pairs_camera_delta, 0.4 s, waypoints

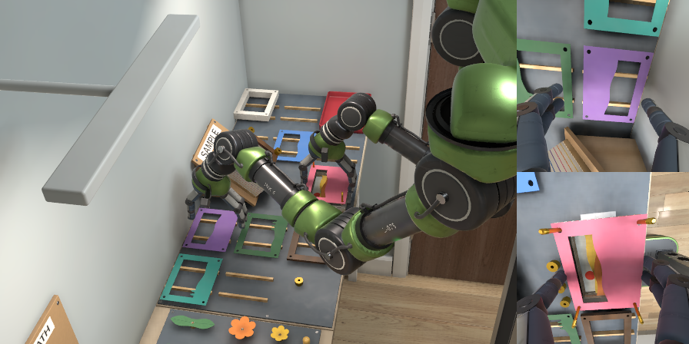R 176 26 1659, 8 77 63, 97 9 -22, 104, tips 0 -60 146, 12 61 147, -12 61 147. L -100 110 1573, 8 77 64, -97 -9 22, 113, tips 0 66 146, 12 -64 147, -12 -64 147. Base. Camera 1128, -8 -77 -63

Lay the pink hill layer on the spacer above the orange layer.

R: position x=+1 y=+6 z=+5 rotation rx=+0.0 ry=+0.0 rz=+0.0 grip=+1 thumb thumb_x=+0 thumb_y=-1 thumb_z=+0 index index_x=+0 index_y=+1 index_z=+0 middle middle_x=+0 middle_y=+1 middle_z=+0 | L: position x=+0 y=+0 z=+0 thumb thumb_x=+0 thumb_y=-1 thumb_z=+0 index index_x=+0 index_y=+0 index_z=+0 middle middle_x=+0 middle_y=+1 middle_z=+0 | base forward=+0 left=+0 turn_left=+0.0
